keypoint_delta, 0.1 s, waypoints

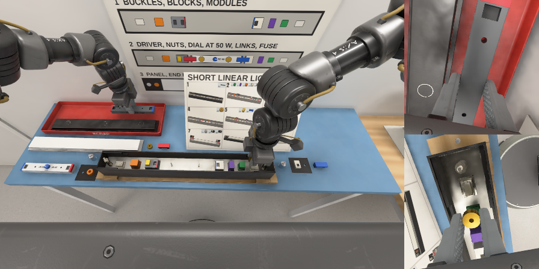R 164 530 244, 0 100 0, -2 0 -100, 21. L -301 580 509, 0 100 8, 3 -8 100, 29. Base. Head 0 57. Camera 1495, 0 84 54, 100 0 0

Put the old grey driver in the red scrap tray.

R499500500500501491501501510 L500525500500501492500500509 B501500500 E503499
